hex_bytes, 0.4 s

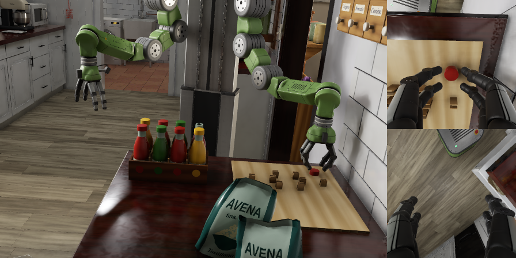R -384 440 1498, 0 100 0, 69 0 -73, 126, tips 18 -74 147, 18 74 147, -18 74 147, -18 -74 147. L 466 558 1271, 0 100 0, 100 0 -5, 35, tips 18 25 147, 18 -26 147, -18 -26 147, -18 26 147. Base. Camera 604, 2 33 94, 100 -6 0

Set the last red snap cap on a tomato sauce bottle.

8008008008008008000008008008008008008008008008008008008008017FF907800800800DA98007978008008648008008548008007AC800800800800
